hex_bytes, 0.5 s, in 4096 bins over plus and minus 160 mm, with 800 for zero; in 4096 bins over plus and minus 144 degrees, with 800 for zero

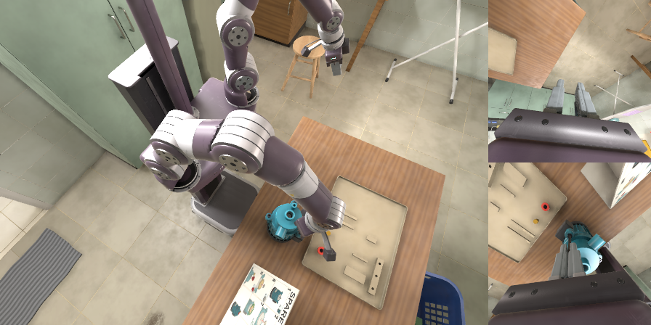R 177 728 124, 0 100 0, -93 0 -37, 5. L 327 583 676, 43 90 9, 14 -16 98, 24. Base. Camera 1004, -3 89 45, 100 3 0

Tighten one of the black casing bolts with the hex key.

7FD81683C7FF801A09FFF802804800800800800BF6800800800
